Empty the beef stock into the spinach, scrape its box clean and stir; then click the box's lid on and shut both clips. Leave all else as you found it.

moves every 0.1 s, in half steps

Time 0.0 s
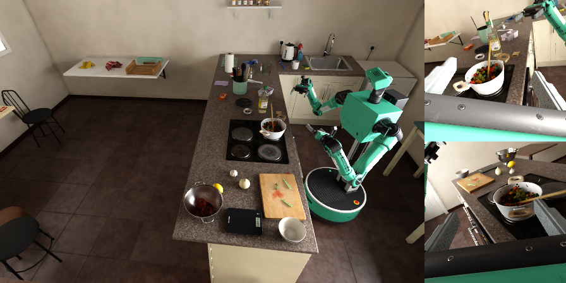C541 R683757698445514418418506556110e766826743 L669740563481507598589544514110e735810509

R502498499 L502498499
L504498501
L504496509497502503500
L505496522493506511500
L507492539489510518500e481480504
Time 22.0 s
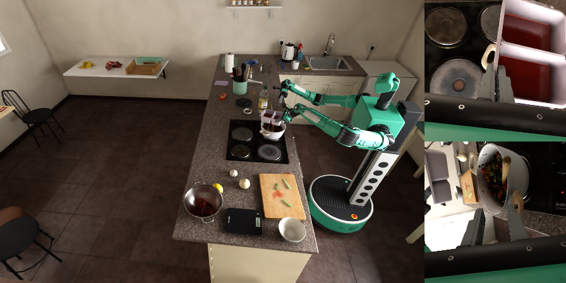C541 R643774688463549421501585553032e748787730 L617758607442572538547491588003e690711501

L504494501
R502496499
hold
hold
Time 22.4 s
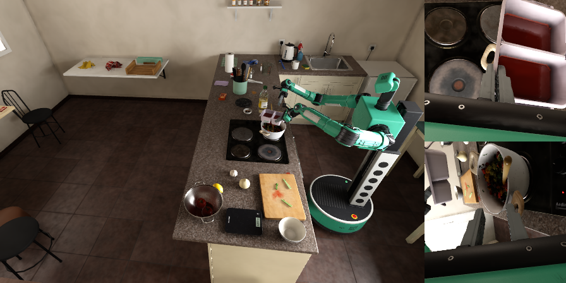C541 R643774688463549421501585553032e748787730 L617758607442572538547491588003e690711501

hold
R484516490498500500500 L502496499
R468536480
R457546475500498500500
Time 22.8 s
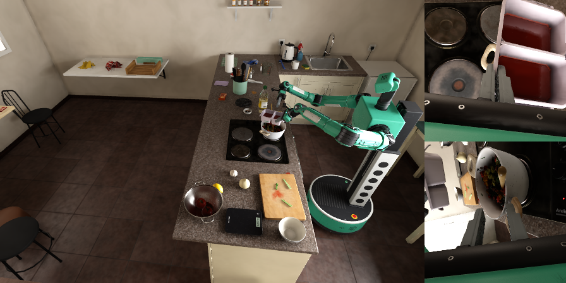C541 R639779686463548421501586552032e746788727 L617758607442572538547491588003e690711501

R456540477500498500500
R456530477
R460520478
R462512480
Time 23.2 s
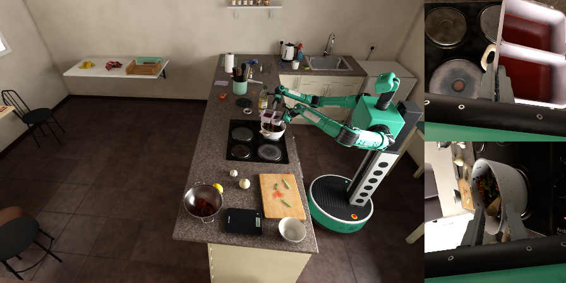C541 R629785682464548420501586552032e739788721 L617758607442572538547491588003e690711501

R465508483
R478502489
hold
hold
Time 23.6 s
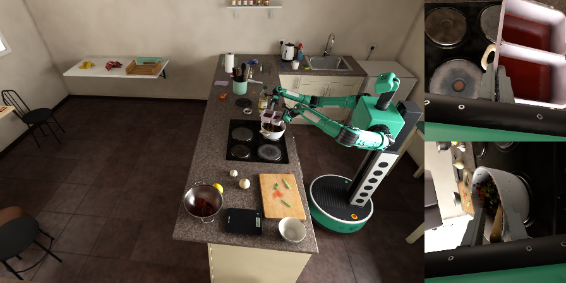C541 R625786680464548420501586552032e735786717 L617758607442572538547491588003e690711501

R504498501500500500469
hold
hold
hold
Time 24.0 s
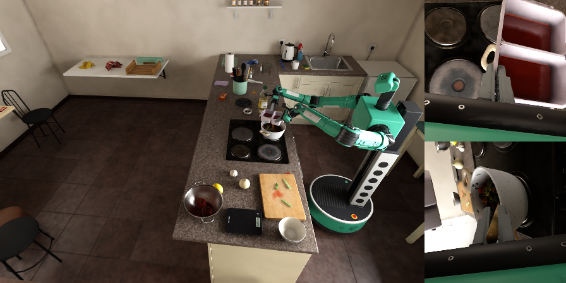C541 R625786680464549421501585552009e735786717 L617758607442572538547491588003e690711501

hold
hold
hold
hold
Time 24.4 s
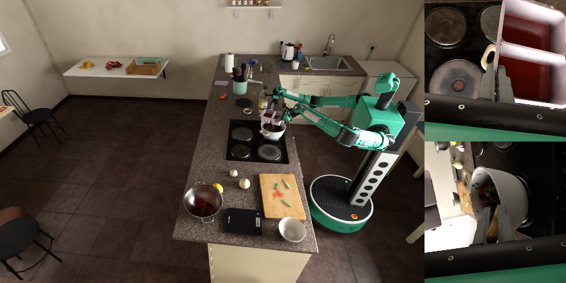C541 R625786680464549421501585553009e735786717 L617758607442572538547491588003e690711501

R507494498
hold
hold
hold
